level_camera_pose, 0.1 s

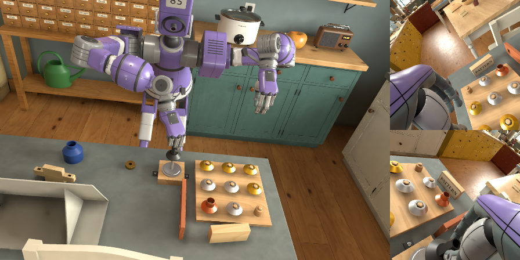R 30 730 805, 0 100 1, 49 1 -87, 6, tips 15 32 124, 16 62 125, 7 45 63, -10 42 56. L 313 581 899, 0 100 0, -12 0 99, 28, tips 15 -25 125, 24 -68 125, 6 -68 126, -10 -40 66. Base. Camera 888, 9 62 78, 99 -14 0
R507682451500600501549501413006t500500500i500500500m500500500r500500500 L578645475500600500488500599028t500500500i500500500m500500500r500500500 B500500500

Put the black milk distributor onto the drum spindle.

R507689452500600501549501413000t501513496i502488496 Li500501500
